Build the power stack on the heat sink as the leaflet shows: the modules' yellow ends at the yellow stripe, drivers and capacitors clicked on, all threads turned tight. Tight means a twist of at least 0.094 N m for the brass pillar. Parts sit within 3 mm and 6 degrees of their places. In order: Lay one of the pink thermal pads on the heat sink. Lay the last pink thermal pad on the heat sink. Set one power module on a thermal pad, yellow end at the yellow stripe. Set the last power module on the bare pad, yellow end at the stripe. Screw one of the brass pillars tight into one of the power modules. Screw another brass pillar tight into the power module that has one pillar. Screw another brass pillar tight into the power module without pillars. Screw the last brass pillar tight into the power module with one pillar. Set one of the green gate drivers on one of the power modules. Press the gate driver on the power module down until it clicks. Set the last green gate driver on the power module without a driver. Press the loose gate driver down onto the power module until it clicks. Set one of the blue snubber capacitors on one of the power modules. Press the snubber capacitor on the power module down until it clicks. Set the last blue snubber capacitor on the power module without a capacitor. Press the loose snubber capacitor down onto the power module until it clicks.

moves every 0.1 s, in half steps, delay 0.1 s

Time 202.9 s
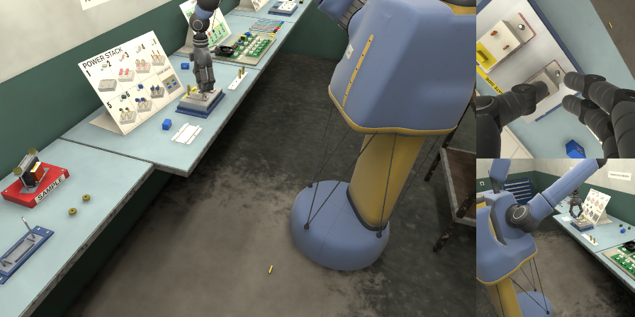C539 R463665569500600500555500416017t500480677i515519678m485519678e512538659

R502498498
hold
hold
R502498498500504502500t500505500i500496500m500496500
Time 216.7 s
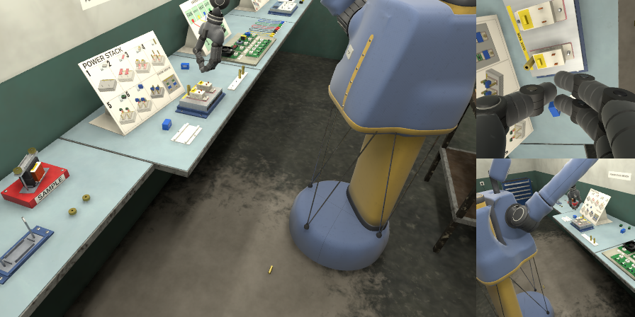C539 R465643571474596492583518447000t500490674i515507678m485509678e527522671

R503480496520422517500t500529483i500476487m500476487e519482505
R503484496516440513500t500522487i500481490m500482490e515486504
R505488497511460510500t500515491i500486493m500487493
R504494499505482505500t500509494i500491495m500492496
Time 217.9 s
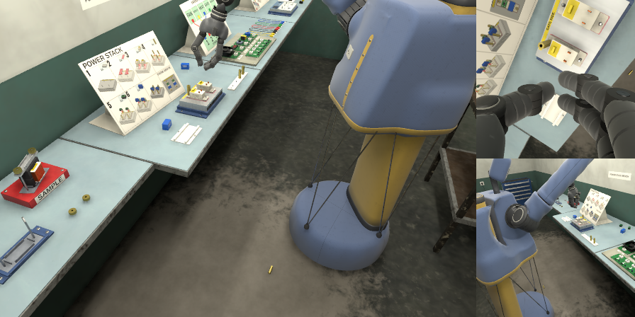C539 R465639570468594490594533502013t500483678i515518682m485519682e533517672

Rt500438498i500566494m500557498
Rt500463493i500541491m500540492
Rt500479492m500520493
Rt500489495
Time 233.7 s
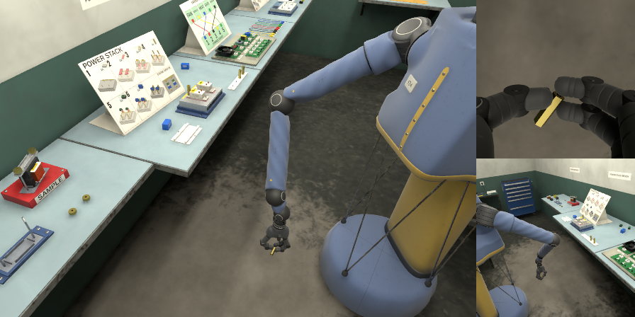C539 R550851501494600498600506505002t500485659i515508659m485512660e552689584

R495384491497498506500e473440542
R495384491497498508500e472438536
R495386491497496508500e475438532
R493386491497492506500e475438528
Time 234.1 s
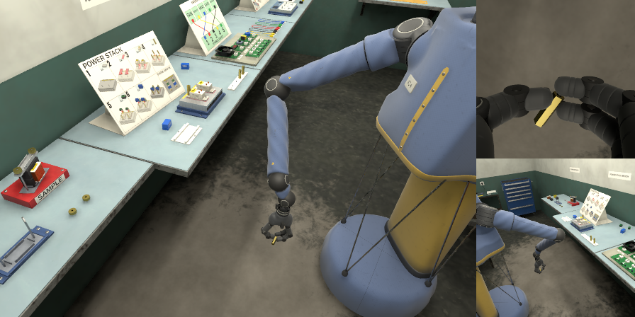C539 R549830500490599495599511506002t500485659i515508659m485512660e546676593

R493386493499492506500e476438525
R493386493499490506500e477436521
R493384493499488506500
R491384493501486506500
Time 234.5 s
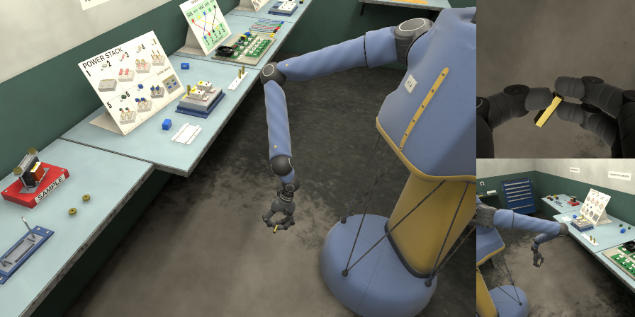C539 R547804498484598492598517511002t500485659i515508659m485512660e541663599

R491384493501486508500
R489386494501484506500e477426504
R486384496503482507500e475420504
R485384496503478507500e479418503
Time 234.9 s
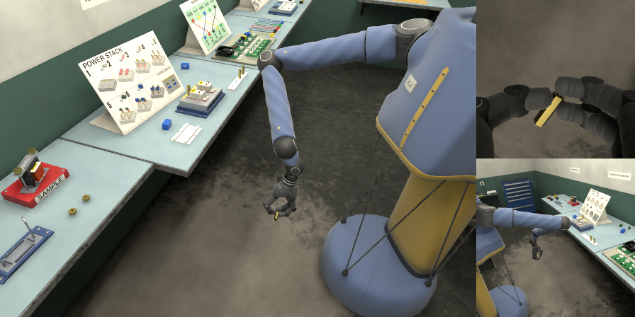C539 R545780497480597490595522521002t500485659i515508659m485512660e537649602

R485386496505476507500e481420503
R483386495505474507500e484414501
R480388497507472507500e486414502
R478386497507470509500e489410504
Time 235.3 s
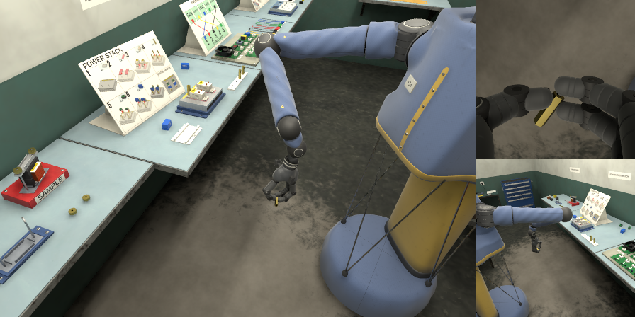C539 R542756497477597488589526537002t500485659i515508659m485512660e533631603

R478388497507468509500
R476386498509466509500
R474388500511466508500
R472388498511464510500e503410509
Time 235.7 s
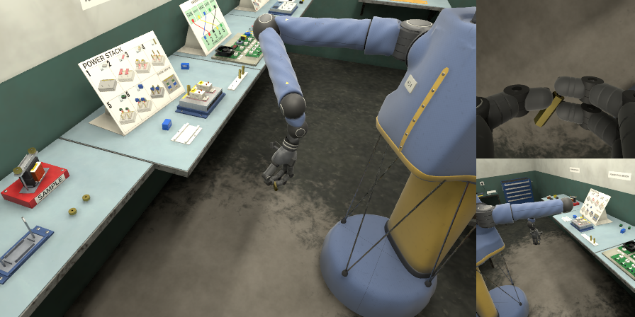C539 R538736497473596487578529555002t500485659i515508659m485512660e531613605

R470390499511462510500e510410516
R469390501510460512500e515414519
R467390503512460512500
R465392501512460512500
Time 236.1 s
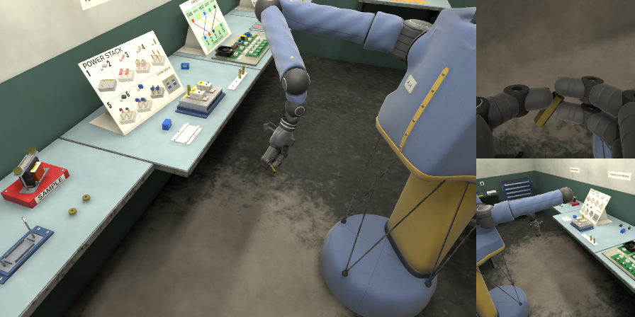C539 R531710497470594486555529578002t500485659i515508659m485512660e533594607

R462392500514458514500
R455396501516458515500
R447400500516458515500e525434520
R436408496518460515500
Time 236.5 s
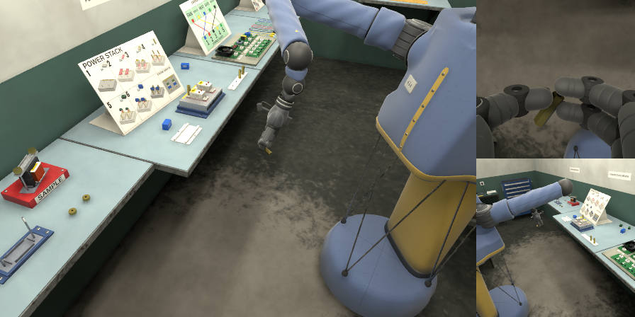C539 R522688498465592486526524593002t500485659i515508659m485512660e537578611

R426416494518460515500e519448507
R416428493518464515500e521432497
R408436494518466515500e518434489
R402446491518468513500e508458485
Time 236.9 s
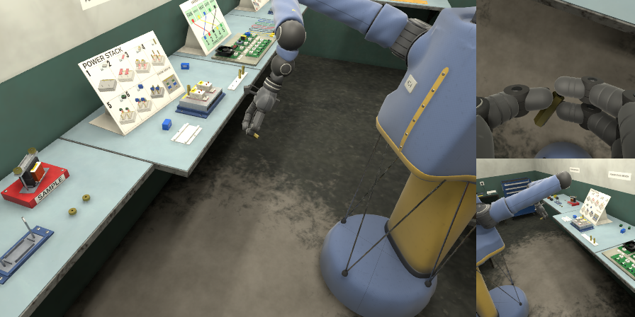C539 R507671497460590486496513599002t500485659i515508659m485512660e541565612

R398458490518470513500
R394472491516474513500
R392482491516476513500
R390496489515480510500e483512469
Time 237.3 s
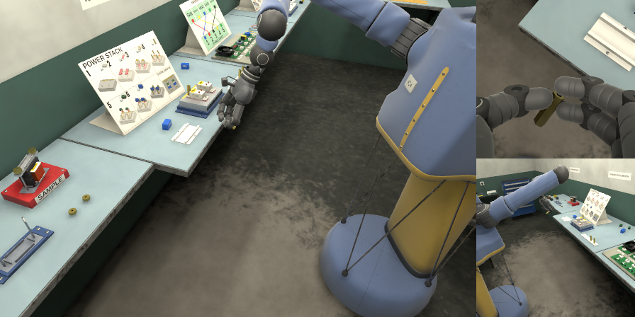C539 R485662496455588489474499597002t500485659i515508659m485512660e541558607

R393506487513482510500e481514467
R392516489513482510500e479520464
R390518489511484510500e477524464
R390520489511484510500
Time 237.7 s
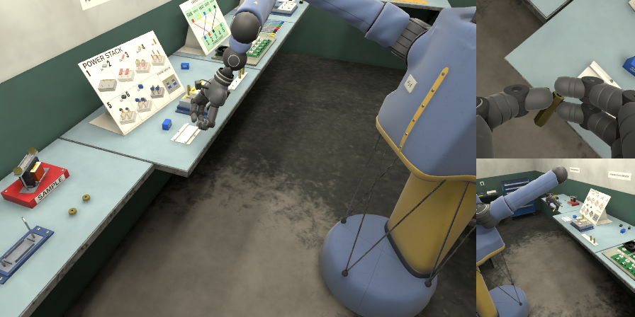C539 R464662494452587491462489592002t500485659i515508659m485512660e538560600

R392518491511484510500
R404522491511486518500
R422524492507488530500
R457524493503492545500
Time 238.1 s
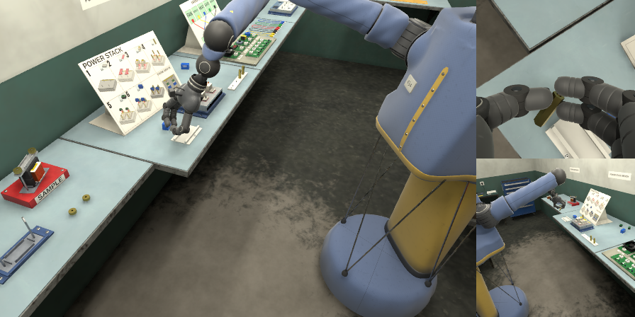C539 R439667492446584492452477585002t500485659i515508659m485512660e533564591

R490524498498496552500
R512524500493498558500
R520524501491500555500e499544532
R524526500492500553500
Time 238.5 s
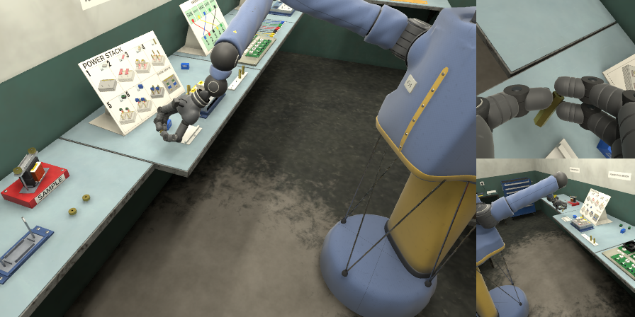C539 R432671492425566491457463582002t500485659i515508659m485512660e532571595

R523526497492500549500
R520524499491500541500
R520524501492500535500
R518520501495500530500
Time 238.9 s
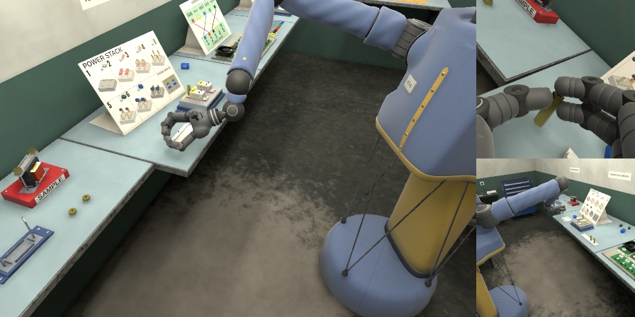C539 R435676492406532488473454585002t500485659i515508659m485512660e531577596

R512518500496500524500
R508508499498500514500
hold
hold
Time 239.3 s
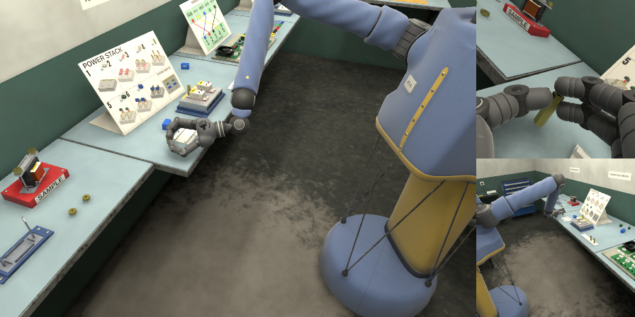C539 R437679492402516488481452586002t500485659i515508659m485512660e529572584

hold
hold
hold
R503498496
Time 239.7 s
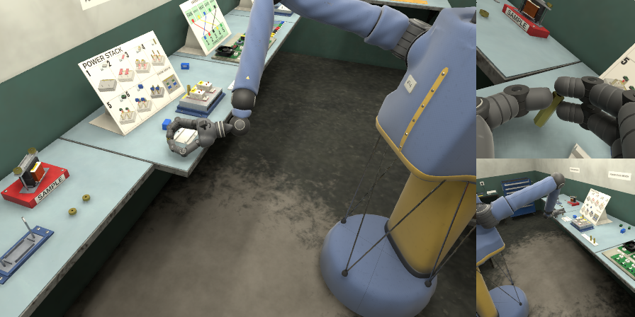C539 R437679492402516488481452586002t500485659i515508659m485512660e529572584

R503496496
R503496496
hold
hold
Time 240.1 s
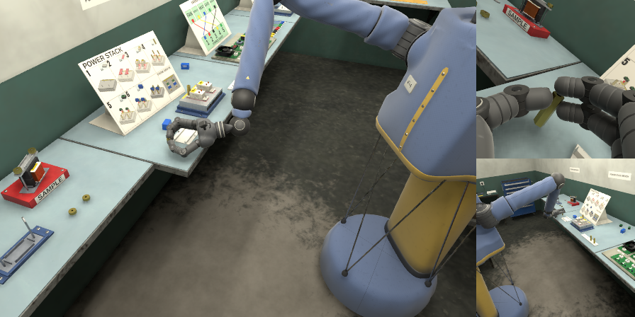C539 R437679492402516488481452586002t500485659i515508659m485512660e529572583

R504500499500500502500
R505504497499500504500
R505508497501500504500
R503508496
R502508498
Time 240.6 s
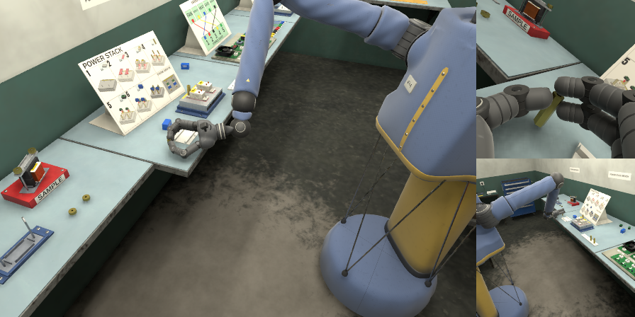C539 R437680492402514488482452586002t500485659i515508659m485512660e528571580

R502506500
R502506498
R502506498e495512491
R502496498
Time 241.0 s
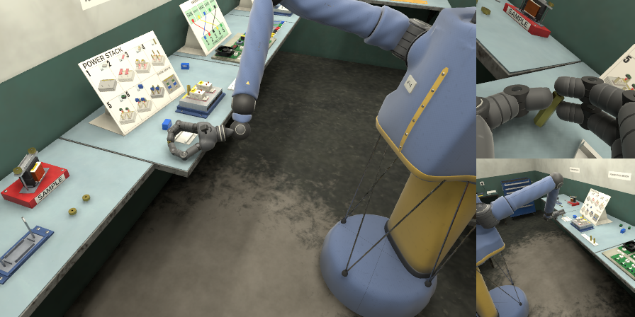C539 R437682492402514488483452586002t500485659i515508659m485512660e528572578

hold
hold
hold
hold
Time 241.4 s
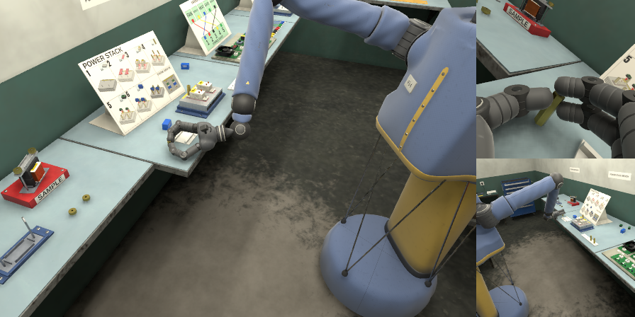C539 R437682492402514488482452586002t500486659i515508659m485512660e528572579

hold
Ri500499500m500496499
Rt500501500m500499500
Rt500499500i500501500m500501500
Rt500498500i500503500m500502500
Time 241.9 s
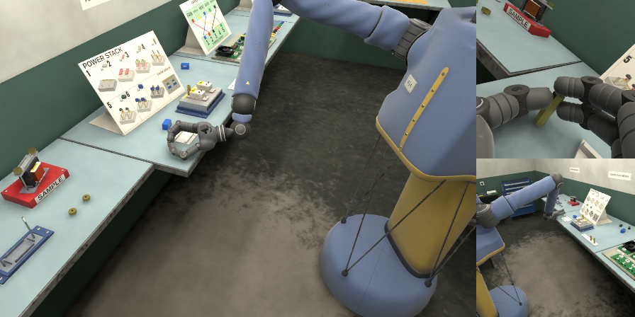C539 R437682492402514488482452586002t500485659i515507659m485512661e528572578

Rt500496500i500505500m500504500
Rt500495500i500506500m500505500
Rt500488500i500515501m500512500
Rt500491500
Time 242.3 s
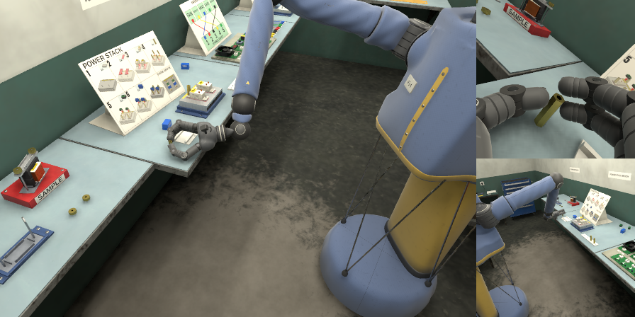C539 R437682492402514488482452586012t500480659i515513659m485517661e528572578

hold
Rt500499499i500504500
hold
Ri500501500
hold
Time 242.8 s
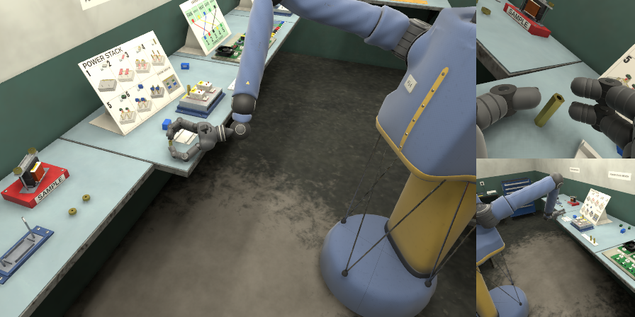C539 R437682492402514488482452586030t500473658i515525660m485526661e528572579

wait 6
R502496500
hold
hold
R502498498
R504496499
R514492500
R524482502
